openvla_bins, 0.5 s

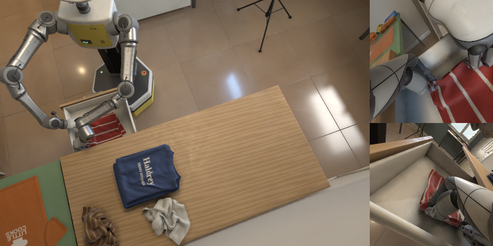R -705 22 1843, -1 34 94, 94 -31 12, 1, tips 16 37 135, 21 54 135, 6 54 135, -12 52 132. L -660 144 1802, 12 29 95, 93 -36 -1, 0, tips 17 -39 135, 23 -55 136, 7 -55 136, -11 -51 132. Base. Camera 2459, 0 -33 -94

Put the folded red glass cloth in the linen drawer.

120 131 129 122 112 133 0 128 128 128 128 128 128 128 128 128 128 128 128 121 132 129 118 102 137 0 128 128 128 128 128 128 128 128 128 128 128 128 128 128 128
